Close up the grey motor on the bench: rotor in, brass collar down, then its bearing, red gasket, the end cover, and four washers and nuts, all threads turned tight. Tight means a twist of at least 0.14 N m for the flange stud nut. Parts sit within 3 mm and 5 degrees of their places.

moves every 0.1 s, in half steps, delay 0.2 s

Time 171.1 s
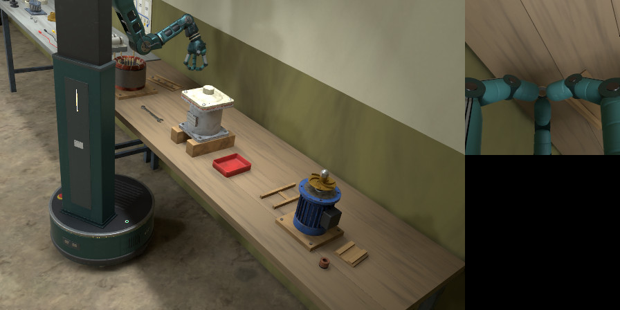C531 R480709805500600499408500540010t500487636i512507637m489506637e416672773

R553466411500530500500
R553466411500530500500i495496496m505496496
R554464413499530498500
R554464413499528498500i495496496m505496496
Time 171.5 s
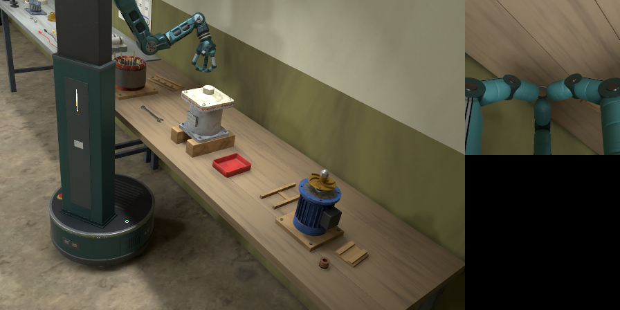C531 R492701786498600499421499561010t500487636i512507637m489506637e425670769

R551464413500526500500i495496496m505496496
R550462411500524500500i495496496m505496496
R549462412500522500500i495496496m505496496
R549462412500520500500i495496496m505496496
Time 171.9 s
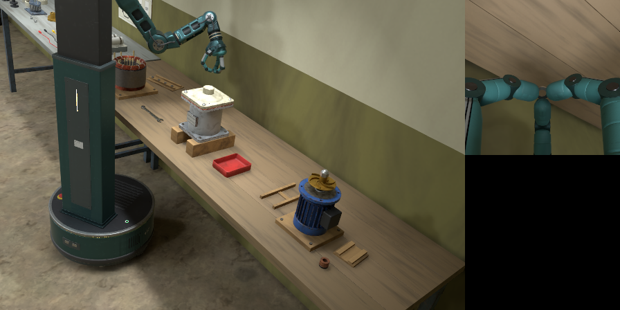C531 R504694766499600500436499576010t500487636i512507637m489506637e436665763

R547464411499520498500i495496496m505496496
R545464407499520498500i495496496m505496496
R541466405499518498500i495496496m505496496
R537468404499516498500i495496496m505496496
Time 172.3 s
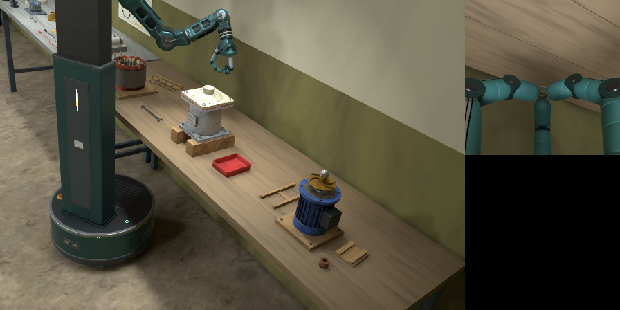C531 R514686747498600501449499586010t500487636i512507637m489506637e447657756

R530472401499516498500i495496496m505496496
R526476399499518498500i495496496m505496496
R521482396499518498500i495496496m505496496
R511490393499518498500i495496496m505496496
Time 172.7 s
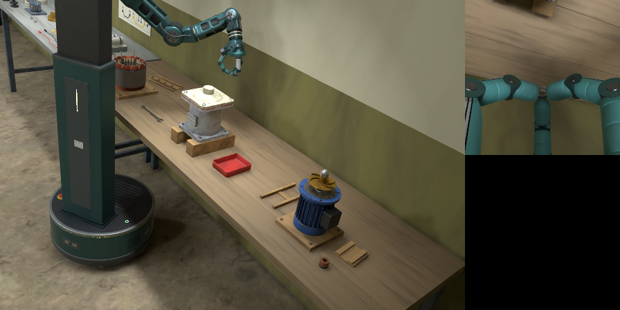C531 R522679726499600501460499592010t500487636i512507637m489506637e456647745

R503500392499520498500i496496496m505496496
R497508394499520498500i496496496m505496496
R488518403499518498500i496495496m505496496
R482524418499516498500i496495496m505496496
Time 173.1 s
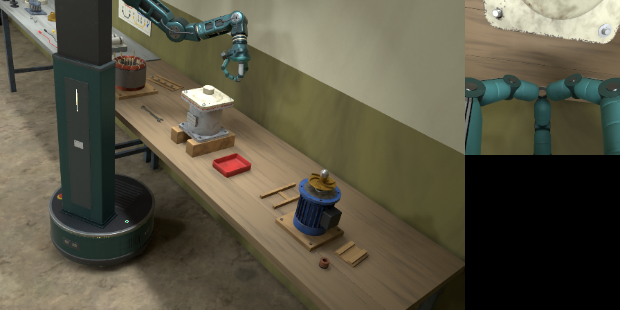C531 R526677706499600500472499596010t500487636i512507637m489506637e460639733

R485520441499512498500i496495496m505496496
R488512464499508498500i496495496m505496496
R493506485i496495496m505496496
Ri496495496m505496496
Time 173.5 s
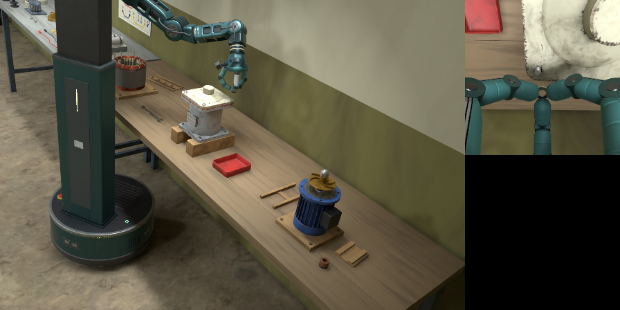C531 R523681685500600500485500599010t500487636i512507637m489506637e459635724

Ri496495496m505496496
Ri496495496m505496496
R500502500i496495496m505496496
R501508502i496495496m505496496
R501514502i496495496m505496496
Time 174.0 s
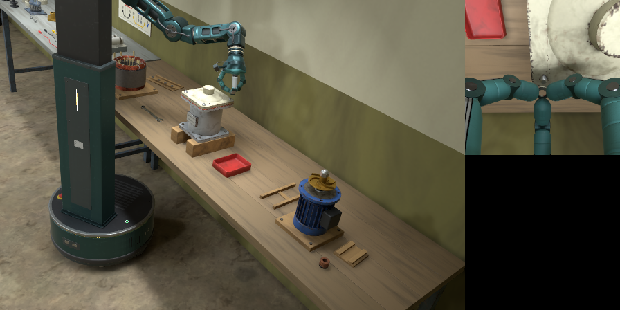C531 R522682683500600500487500599010t500487636i512507637m489506637e458636723

R501520504500500503500i496495496m505496496
R501522504i496495496m505496496
R502518503i496495496m504496496
R501514502i496495496m504496496
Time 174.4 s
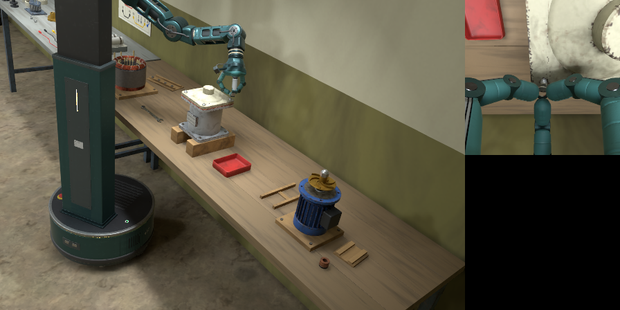C531 R522685683500600500487500599010t500487636i512507637m489506637e459636723

R500510500i496495496m504496496
R500508500i496495496m504496496
Rt500504498i496495497m504496496
Ri496495497m505495496
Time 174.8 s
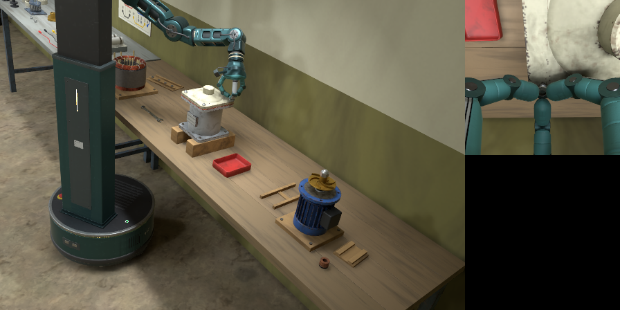C531 R522688683499600500487500599010t500487636i512507636m489506637e459636723

Ri496496498m505496497
Ri496496498m504496497
Rt500504497i496496498m504495496
Ri497496498m504495496
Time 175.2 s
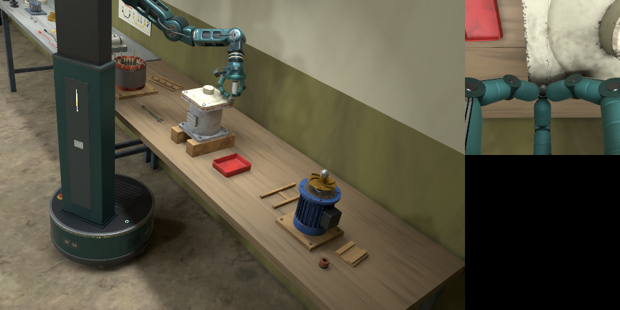C531 R522688683499600500487500599010t500487636i512507636m489506636e459636723

R500502503i497496498m504495496
R500502500i497496497m504495496
Ri497496497m504495496
Ri497496498m504495496
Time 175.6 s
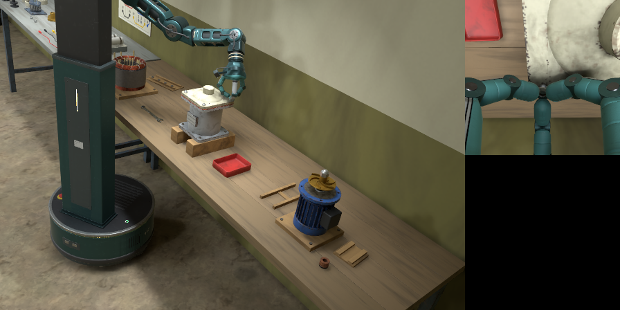C531 R522688683499600500487500599010t500487636i512507636m489506637e459636724

Ri497496498m504495496
Ri497496498m504495496
Ri497496498m504495496
Ri497496498m504495496
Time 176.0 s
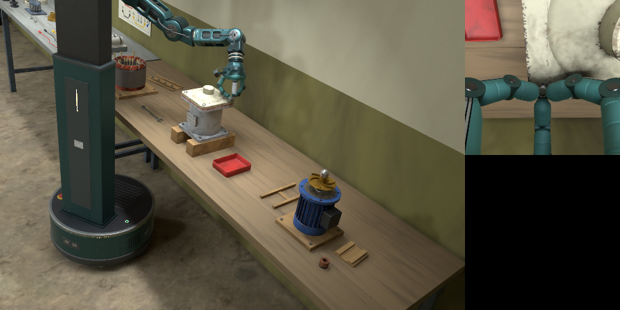C531 R522688683499600500487500599010t500487636i512507636m489506637e459636723

Ri497496498m504495496
Ri497496498m504495496
R500504500i497496498m504495496
R500506500i497496498m504495496
R501510502i497496498m504495496
R501512502i497496499m504495496
Ri497496498m504495496
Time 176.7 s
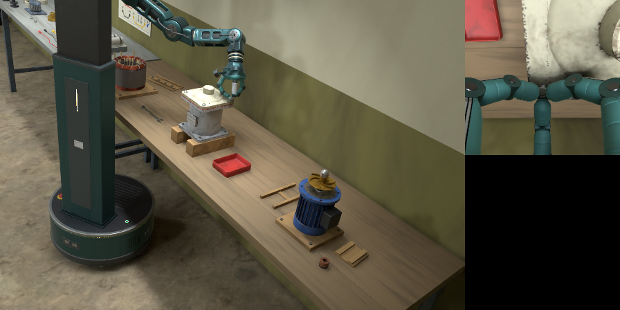C531 R522689683499600500487500599010t500487636i512507636m489506636e459636723

Ri497496498m504495496
hold
Rt500502499i496498498m503498499
hold
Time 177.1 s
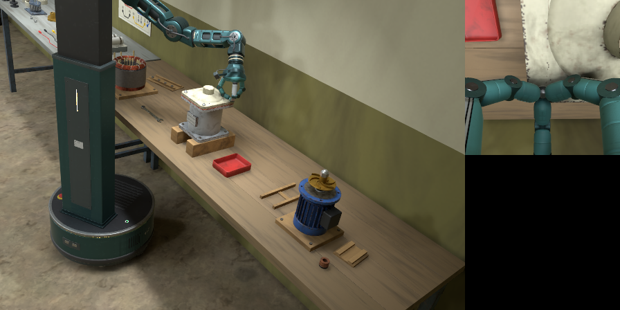C531 R523690683499600500487500599007t500488635i511506636m491505635e459636724

hold
R499500498i496498497m503498498
hold
hold
Ri497498498m502499498
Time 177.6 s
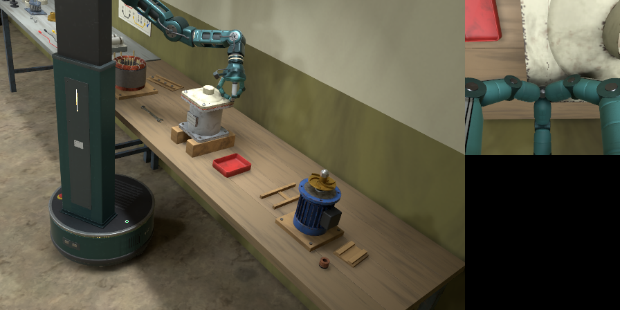C531 R522690683499600500487500599007t500488636i511506636m491505636e459636724

Rt500501499i499499499m501500499
Rt500499500i501500500m499500500
Rt500498500i501501500m499501500
Rt500497500i502501500m498501500
Rt500497500i503502500m497502500
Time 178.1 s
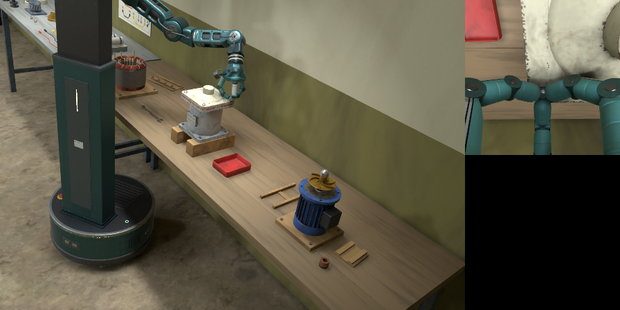C531 R522690683499600500487500599007t500488636i511506636m491505636e459636723

Rt500494500i505503500m494504500
Rt500494500i506504500m493504500
hold
Rm497502501
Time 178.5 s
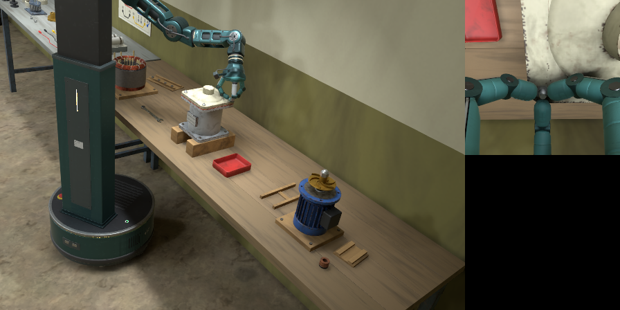C531 R522690683499600500487500599015t500484636i514508636m487507636e459636723

hold
Rt500499501
hold
R500494500
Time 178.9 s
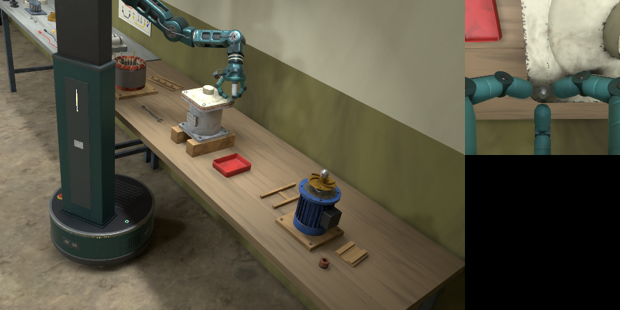C531 R522690683499600500487500599025t500479636i518511636m482510636e459636723

R500486500
R500474500
R498466501
R500470500
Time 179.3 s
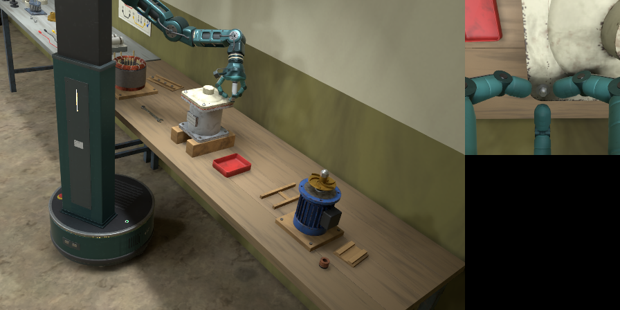C531 R522689683499600500487500599026t500478637i518511636m482510636e459636723

R500482500
R500492500
R500496500
hold
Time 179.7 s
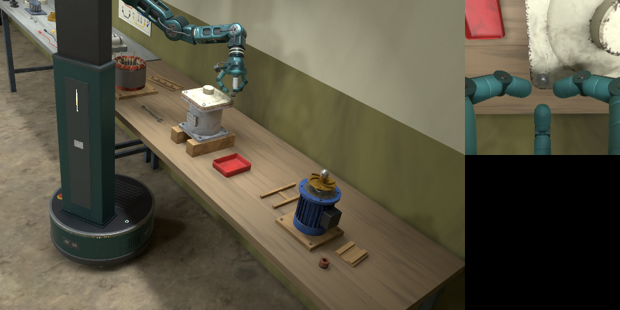C531 R522683683499600500487500599026t500478637i518511636m482510636e459635723

hold
R501492512
R505486529500498500500
R508478557500494500500
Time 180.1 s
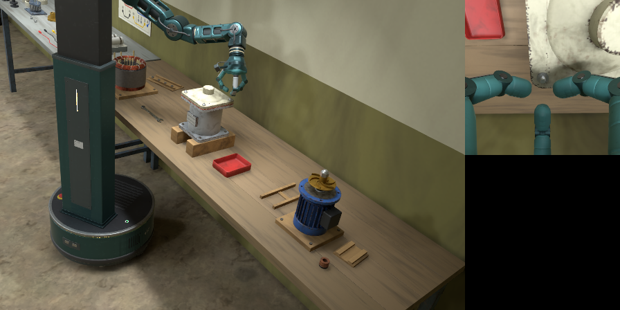C531 R522682683499600500487500599026t500478637i518511636m482510636e459635723

R508472582502492499500
R502480607503490500500
R493494619503490500500
R484510621503492500500
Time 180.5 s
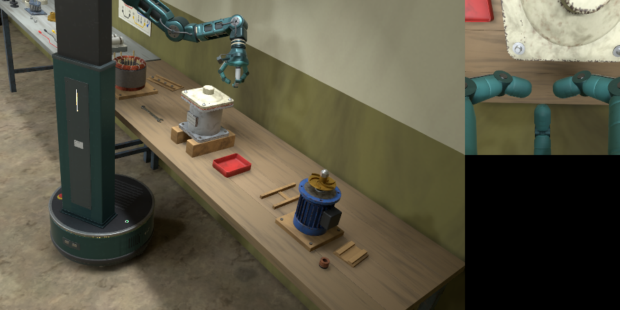C531 R524677697500600500483500598026t500478637i518511636m482510636e460637729

R477522618501492502500
R471532613501492502500
R466538610503492500500
R460542606501492502500
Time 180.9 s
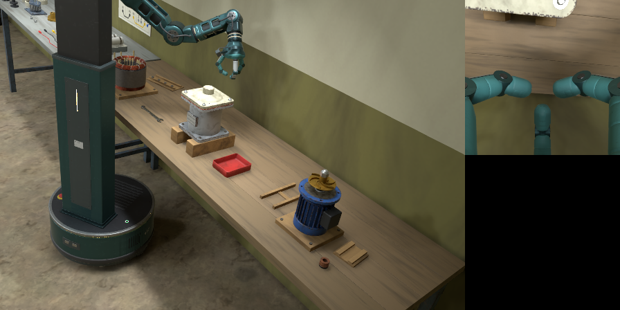C531 R520680724500600501476499597026t500478637i518511636m482510636e456646743

R456546604500490500500
R451548603500488500500
R450550602500488500500
R448550600500488500500
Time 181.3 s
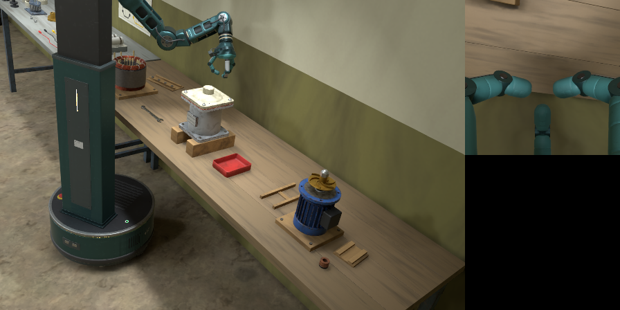C531 R511690747500600501469499595026t500478637i518511636m482510636e447657755

R446550597500486500500
R446550597500482500500
R444550598500480500500
R443548597500480500500
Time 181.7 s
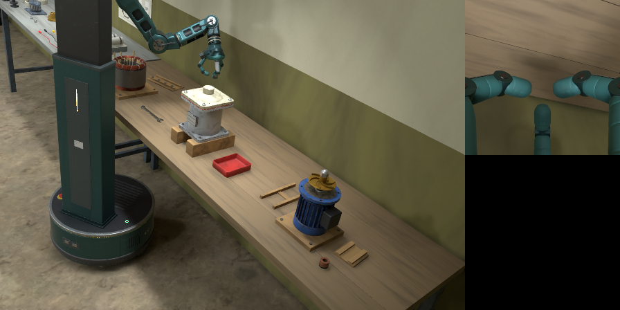C531 R500700768500600500460500592026t500478637i518511636m482510636e435665764

R441548594500478500500
R438548593501478502500
R435546593501476502500
R431544591501476502500
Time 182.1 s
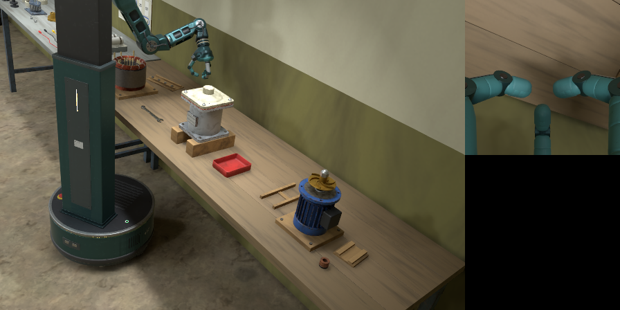C531 R487711789501600500445501584026t500478637i518511636m482510636e424670770

R425546586501476502500
R420546579503476500500
R414548569501476502500
R414544556500478500500
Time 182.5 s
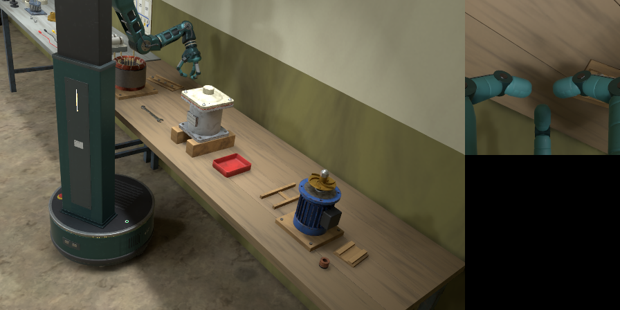C531 R473720806500600500433500574026t500478637i518511636m482510636e414672775

R419540539500482500500
R440528524503488500500
R463518514503492500500
R484508505
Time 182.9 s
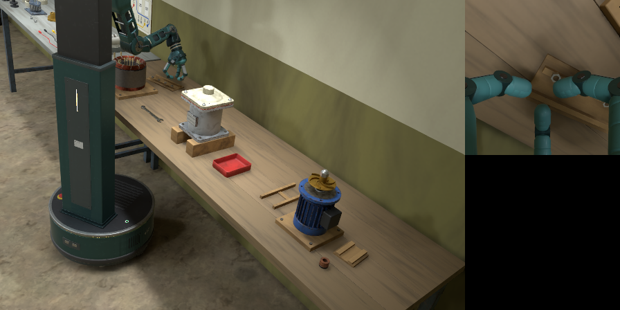C531 R455730819500600499422501562026t500478637i518511636m482510636e405675775

hold
hold
hold
hold
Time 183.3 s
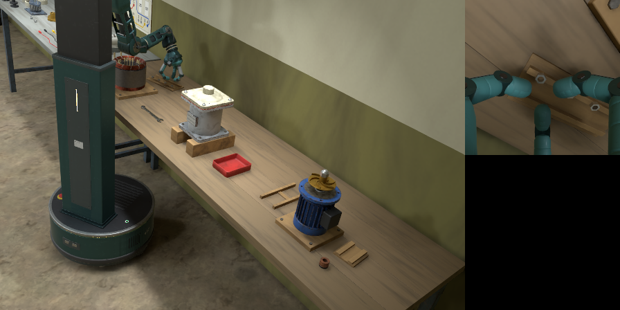C531 R450732820500600500420500560026t500478637i518511636m482510636e402676774

R501500502
hold
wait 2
R501508502500504500500
R501520502498508501500
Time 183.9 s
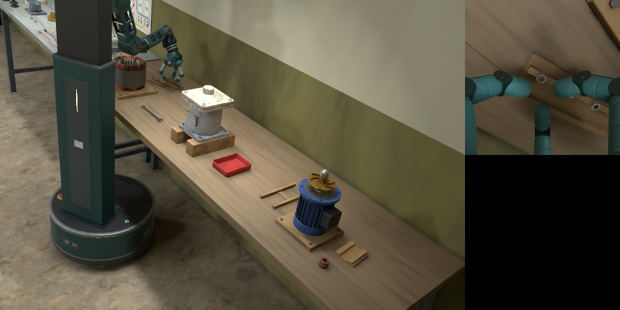C531 R450732821500600500420500560026t500478637i518511636m482510636e402676774

R501534502498510501500
R501542502500512500500
R501536502
R501522502
